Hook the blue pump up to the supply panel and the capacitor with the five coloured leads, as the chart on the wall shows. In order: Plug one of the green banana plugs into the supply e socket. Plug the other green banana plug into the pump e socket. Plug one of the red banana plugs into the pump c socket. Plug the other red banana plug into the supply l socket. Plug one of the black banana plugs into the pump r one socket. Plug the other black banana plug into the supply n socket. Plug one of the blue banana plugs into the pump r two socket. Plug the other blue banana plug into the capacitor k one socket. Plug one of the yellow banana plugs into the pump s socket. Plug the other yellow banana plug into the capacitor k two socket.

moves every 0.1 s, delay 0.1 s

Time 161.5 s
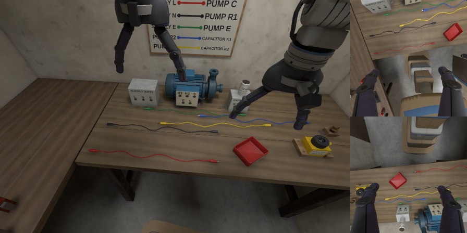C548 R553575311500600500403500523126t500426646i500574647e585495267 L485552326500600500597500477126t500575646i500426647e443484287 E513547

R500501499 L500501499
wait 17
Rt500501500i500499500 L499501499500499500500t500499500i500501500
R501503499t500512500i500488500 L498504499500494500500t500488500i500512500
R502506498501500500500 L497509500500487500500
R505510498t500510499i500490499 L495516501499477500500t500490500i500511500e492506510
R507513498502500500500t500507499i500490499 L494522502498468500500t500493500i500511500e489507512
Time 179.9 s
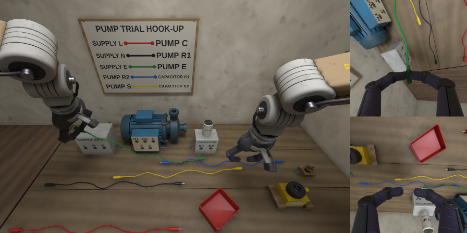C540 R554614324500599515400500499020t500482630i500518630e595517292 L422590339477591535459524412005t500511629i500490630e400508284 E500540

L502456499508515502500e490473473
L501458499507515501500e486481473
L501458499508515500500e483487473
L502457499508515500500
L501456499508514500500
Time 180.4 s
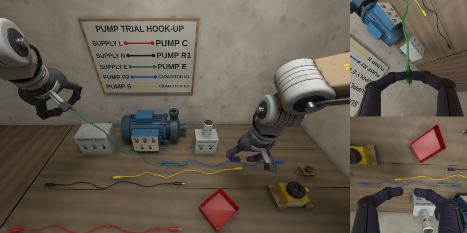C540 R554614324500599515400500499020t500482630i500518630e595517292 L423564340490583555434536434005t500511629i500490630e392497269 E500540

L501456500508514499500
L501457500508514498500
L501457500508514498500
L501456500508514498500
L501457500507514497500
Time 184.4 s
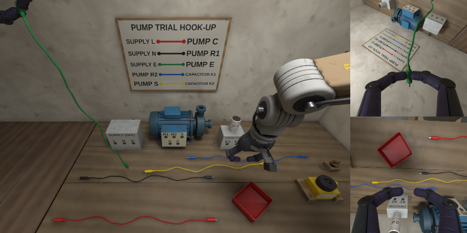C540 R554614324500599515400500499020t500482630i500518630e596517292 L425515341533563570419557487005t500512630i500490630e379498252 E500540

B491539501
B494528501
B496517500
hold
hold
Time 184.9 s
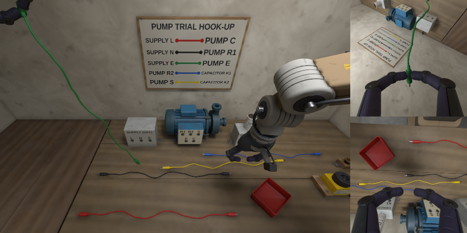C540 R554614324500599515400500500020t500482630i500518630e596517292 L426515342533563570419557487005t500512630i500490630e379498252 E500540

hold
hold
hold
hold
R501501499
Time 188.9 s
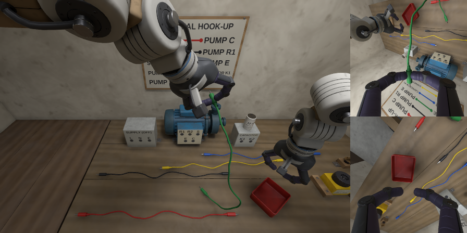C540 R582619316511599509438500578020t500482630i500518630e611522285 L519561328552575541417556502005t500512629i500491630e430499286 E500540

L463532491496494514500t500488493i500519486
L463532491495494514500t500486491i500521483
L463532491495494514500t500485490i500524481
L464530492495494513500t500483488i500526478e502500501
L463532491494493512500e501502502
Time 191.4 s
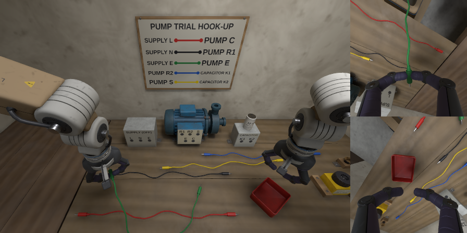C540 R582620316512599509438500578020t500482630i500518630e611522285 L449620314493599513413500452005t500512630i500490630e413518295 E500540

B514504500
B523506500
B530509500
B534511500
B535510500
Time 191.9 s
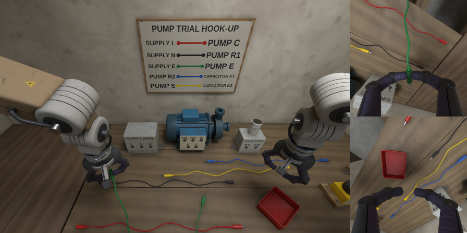C540 R582620317512599509438500578020t500482630i500518630e611522285 L449620314493599513413500452005t500512630i500490630e413518295 E500540

B535510500
B530509500
B523507500
B514504500
hold
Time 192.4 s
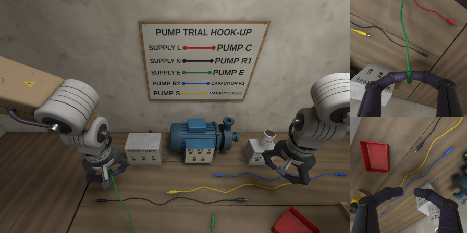C540 R582620316512599509438500578020t500482630i500518630e611522284 L449620313493599513412500452005t500512630i500490630e413518294 E500540

hold
hold
hold
hold
hold
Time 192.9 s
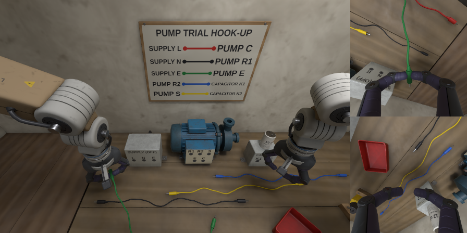C540 R582620316512599509438500578020t500482630i500518630e611522285 L449620314493599513413500452005t500512630i500490630e413518295 E500540

hold
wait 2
R495502496500499500500
R489504493500497500500
R480507489500494500500
R470510485500492500500
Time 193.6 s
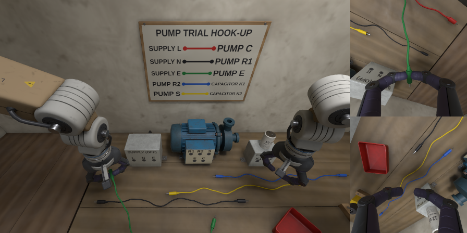C540 R578621315511599510435500576020t500482630i500518630e609523287 L449620314493599513412500452005t500512630i500490630e413518295 E500540

R460513480500489500500
R453516476500487500500
R450517473500487500500e454508523
R450518474500487500500e449510521
R454520475500488501500e451515517
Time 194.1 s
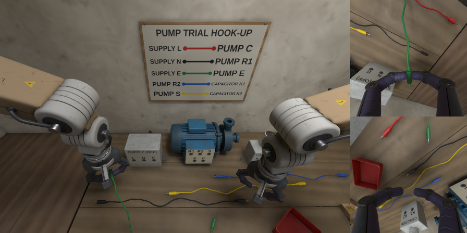C540 R553629302510599512419501558020t500482630i500518630e587527298 L449620314493599513413500452005t500512630i500490630e413518295 E500540

R459521478500490501500e456518513
R467522482500493501500e460520508
R473523485500495500500
R477524488500497500500
R479523489500497501500
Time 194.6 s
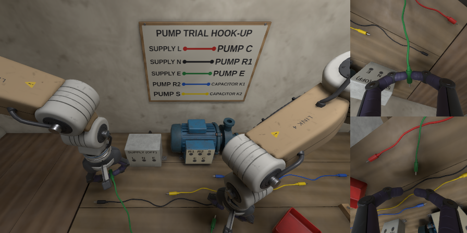C540 R535641293508599513412501548020t500482630i500518630e565538303 L449620314493599513413500452005t500512630i500490630e413518295 E500540

R485517491
R491512494
R496506497
R499502498500499500500
hold
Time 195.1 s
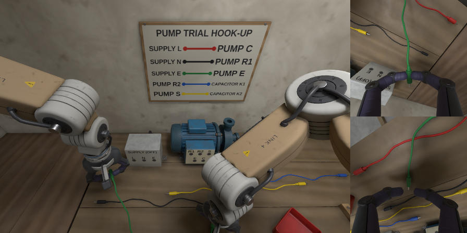C540 R530647291507599513411500546020t500482630i500518630e560544303 L449620314493599513412500452005t500512630i500490630e413518295 E500540

R500501499500500500500
hold
hold
R501504499
R501509499500499500500
R500516499500498500500
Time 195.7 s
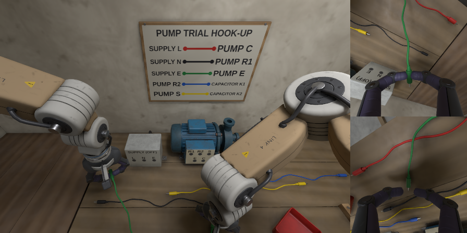C540 R530648290507599513411500545020t500482630i500518630e560545303 L449620314493599513413500452005t500512630i500490630e413518295 E500540

R499521499500498500500
R499520499
R500517499
R500512499e504515499
R500508499e506515499
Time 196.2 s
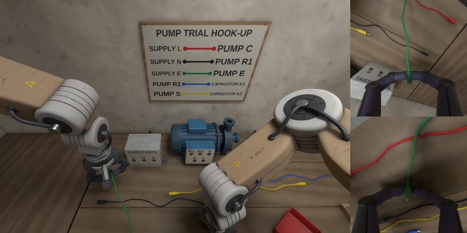C540 R530658290507599513410501544020t500482630i500518630e560554302 L449620314493599513412500452005t500512630i500490630e413518295 E500540

R500505499e504507500
hold
R500502499
Rt500505501i500496501
hold
Ri500496501
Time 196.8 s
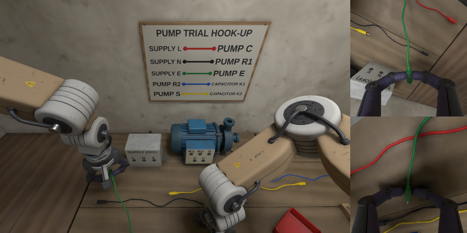C540 R530658290507599513410500544015t500484629i500516630e561556302 L449620314493599513413500452005t500512630i500490630e413518295 E500540

Rt500503501i500496501
Ri500496501
Rt500498500i500499500
Rt500502498i500494497
Rt500506495i500488492
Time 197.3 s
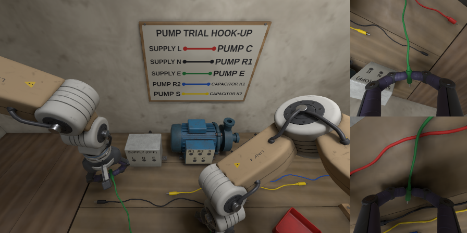C540 R530658290506599513410500544009t500487629i500512630e561556302 L449620314493599513412500452005t500512630i500490630e413518295 E500540

Rt500509494i500485490
Ri500486492
Rt500510495i500486493
hold
hold
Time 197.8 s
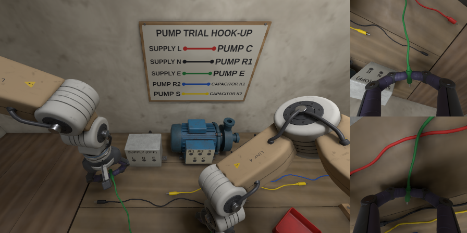C540 R530658290507599513410500544006t500488628i500510629e561556302 L449620314493599513412500452005t500512630i500490630e413518295 E500540

R500496499t500512493i500482489 L500500499
R500491499t500518488i500474480 L500499499
R500486499t500518487i500473478 L501498498
R499481498t500519487i500471478 L502498498
R497475498t500517488i500473480 L503498498
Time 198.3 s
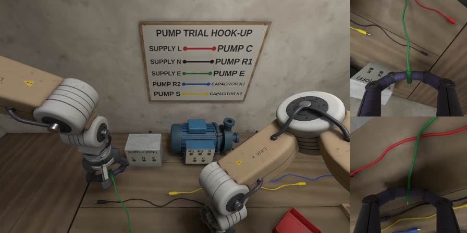C540 R530653290506599513410500544005t500489628i500510629e561551303 L449619314493599513412500452005t500512630i500490630e413517295 E500540

R496470499500499500500t500514491i500477485 L505498497
R495463503500497500500t500511494i500481489 L509499498500503500500
R494459510500495500500t500511493i500481488 L514501501499506500500
R494460523500490500500t500514491i500478485 L521506506498512499500
R493466535499484500500t500516489i500476482e517468496 L528512510497517498500
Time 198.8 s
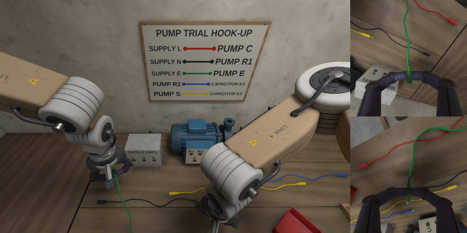C540 R527634293505599514407500538005t500489629i500510630e564535302 L455619314494599513409500457005t500512630i500490630e418518296 E500540

R491485543499482500500t500517488i500475480e512485498 L533522512496520498500
R489503548499481500500t500517487i500473479e502500500 L537530514496521499500t500490494i500516489
R489522544499483500500t500519486i500471476 L536535513497519499500t500488492i500519486
R490532537500486501500 L532535511498515499500t500486491i500521484
R493531528500491501500 L522529511499510499500t500485489i500524481
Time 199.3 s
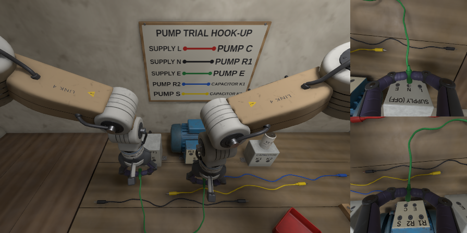C540 R521633316501599512400500507004t500489629i500510630e564536302 L473633321499600506400500491005t500512629i500490630e435531301 E500540

R495526522501494500500 L513524512500506499500t500483488i500526478
R497524520 L506522514500503500500t500481486i500528475e511523502
R499521517 L502519516e507526503
R500516515 L500515515e503524501
R500511513 L499511513t500483488i500527477e503518500
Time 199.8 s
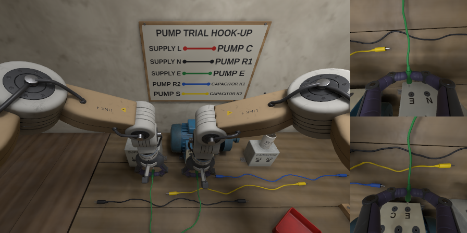C540 R520646329500599512400500500004t500489629i500510630e559545302 L478645329500600504400500499004t500511629i500490630e441544301 E500540

R500506509t500518487i500473478 L500506510t500486491i500523482e503512499
R500502507t500514490i500477483 L500502507t500490494i500519487e502507499
Rt500511493i500481488 L500501503t500492496i500515491
R500501501t500508495i500485491
Lt500492495
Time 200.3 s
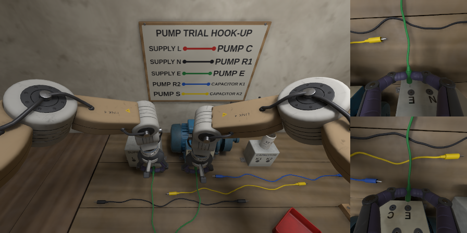C540 R520648333500599512400500500005t500489629i500510630e558547302 L478647333500600505400500499005t500512630i500490630e442548301 E500540

hold
hold
R500501503499500500500 L498500504
R499502507 L497500508
R499502509499500500500 L498501509
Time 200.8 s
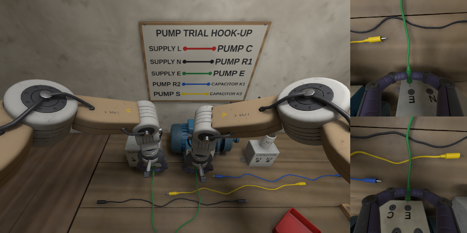C540 R519648334500599511400500500005t500489629i500510630e557548302 L477647335500600505400500499005t500512630i500490630e442548301 E500540

R500500508 L499501508
R500500508 L500500508
R500500508 L500500508
R500500508 L500500508501500500500
R500500509t500511493i500482488e497507498 L500500509t500489493i500517487e505507498
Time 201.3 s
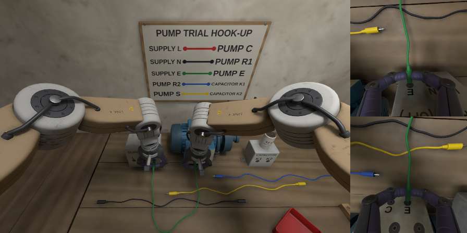C540 R519648339500599510400500500005t500489629i500510630e554549302 L477647340500600505400500500005t500512630i500490630e445549301 E500540

R501500509t500513492i500480486 L499500509t500487492i500520485
R501501509t500515490i500477483 L499500510t500485490i500523482
R500500509t500517488i500475480 L499500510t500484488i500525479
R500500509t500518487i500472478 L500500509t500482487i500527476
Rt500519486i500471476 Lt500481486i500528475
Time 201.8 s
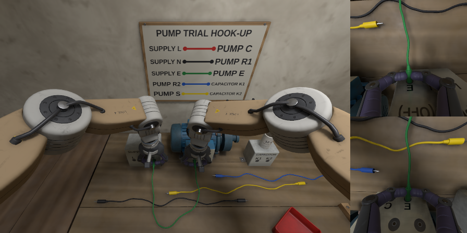C540 R519648341500600510400500499004t500489629i500510630e552551302 L477647342500600504400500500004t500511629i500491630e448552301 E500540

R501500509 Li500528476
hold
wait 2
R501500505 L500499504
R501500502 L500499501
R500500500 L500500500
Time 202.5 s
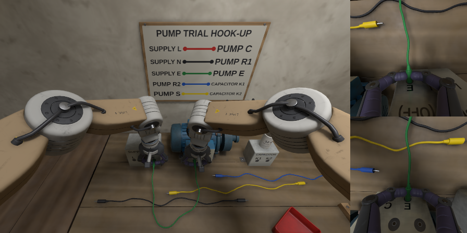C540 R519648341500599510400500499004t500489629i500510630e554551302 L477647341500600505400500500004t500511629i500491630e446551301 E500540

R500500498 L500499499
L500499499
hold
hold
R500500500t500510494i500483490 Lt500490493i500517489
Rt500500499i500499500 L500500500t500500499i500501500
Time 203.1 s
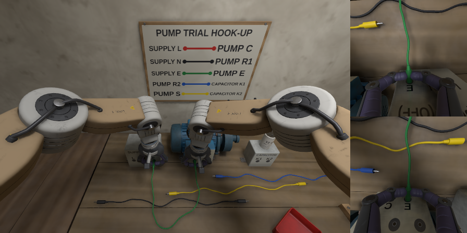C540 R519648340500599510400500500005t500489629i500510630e554550301 L477647341500600505400500500004t500511629i500490630e446551300 E500540

Rt500498500i500502500 Lt500502500i500498500
Rt500496500i500504500 L500500500t500504500i500496500
R501500500t500496500i500504500 L500499500t500505500i500494500
R501498499t500500499i500500499 L500498499t500502500i500497500
R500494498t500499500i500503500 L500494497t500501500i500496500
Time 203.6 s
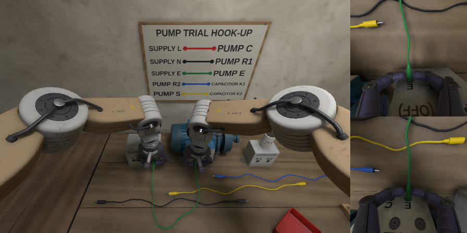C540 R519647340500599511400500500013t500484629i500514630e554550301 L477646341500600505400500500015t500517629i500485631e446550300 E500540

R500488496t500498500i500504500 L499488496t500501500i500497500
R502479494500502500500t500497501 L498478494500498500500
R505471491500505500500 L494471491500495500500
R513470489501514500500 L487471488501486500500t500501501
R521473487501523500500 L478475486503477500500
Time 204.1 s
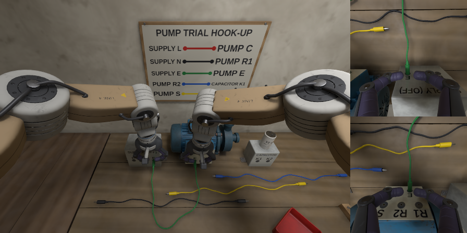C540 R522635337501599512400500510019t500482630i500518630e561541302 L474634338499600507401500490019t500518630i500482631e437541302 E500540

R526478487501529500500 L473480485503471501500
R528481488501531499500e521484499 L470484485503469502500e473484498
R528484488501531499500e516481497 L471486486503469502500e479480497
R526485488501528499500e514481496 L473486487502472502500e484479496
R521488491500522499500e511487497 L479489490501478502500e491482496
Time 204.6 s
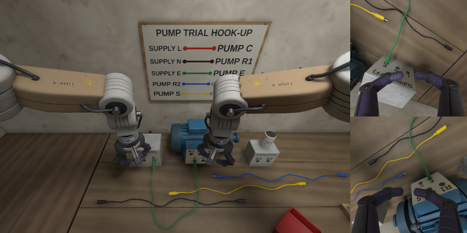C540 R537625331508599512420499560019t500482630i500518630e573532302 L459624331492599511420500440020t500519630i500482631e423532301 E500540

R513493494500515499500e505491498 L487494493501485501500e496490497
R506497497e501493498 L494498496
R502499498499502500500e500497499 L498500498500498501500
Re500500500
R500501500500500500500 L501500499500500500500
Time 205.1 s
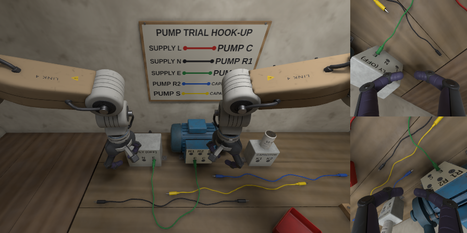C540 R540622330510599510429500571019t500482630i500518630e575529301 L455622329489599511430500429020t500519630i500482631e421529300 E500540

R500501499 L500501499
hold
B493501500
B481502500
B467504499
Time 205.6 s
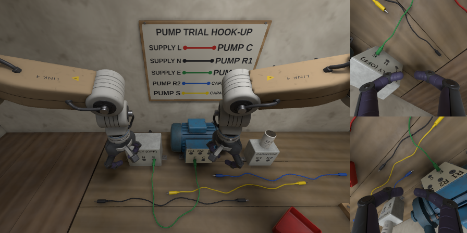C540 R540622329510599510429500570019t500482630i500518630e575529302 L455622329489599510430500429020t500519630i500482631e421529301 E500540

B456506499
B447507499
B441507499
R500501499 B439507499
B441507499
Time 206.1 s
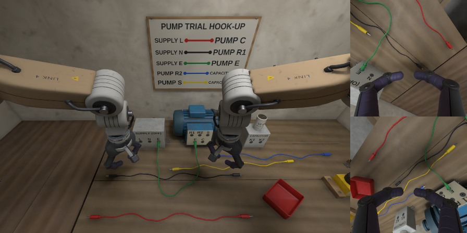C540 R540622330510599511429500570019t500482630i500518630e575529301 L455622329489599511429500429020t500519630i500482631e421529300 E500540

B444507499
B454506499
B465505499
B477503499
B489501500
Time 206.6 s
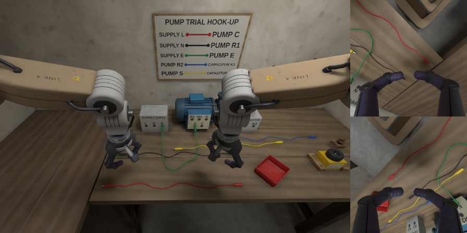C540 R540622330510599511429500570019t500482630i500518630e575529301 L455622330489599511429500429020t500519630i500482631e421529301 E500540

hold
hold
hold
hold
hold
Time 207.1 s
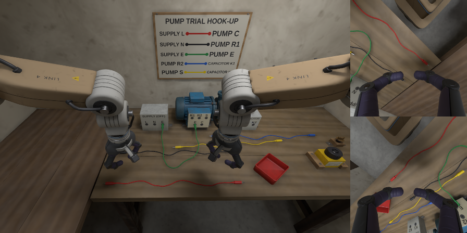C540 R540622330510599510429500570019t500482630i500518630e575529301 L455622329489599511430500429020t500519630i500482631e421529300 E500540

hold
R504503498500506500500 L496503498500494500500
R508507497500512500500 L490507497500488500500
R514511497500520500500 L483511497500480500500
R518514496500527500500 L478514496500473500500
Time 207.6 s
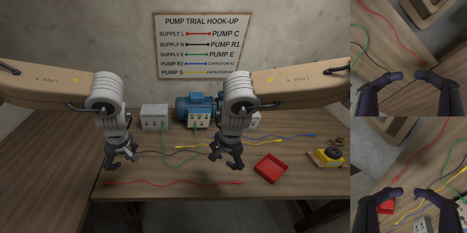C540 R544625329512599508442500581019t500482630i500518630e577531301 L451625328488599509442500418020t500519630i500482631e419531300 E500540

R520517496500530500500 L476516495500470500500
R521519495500530500500 L475519495500470500500
R520523495500527500500 L476523495500473500500
R518527496500522499500 L479527496500478500500
R515530497501515499500e504518500 L483530497500485500500e494517500
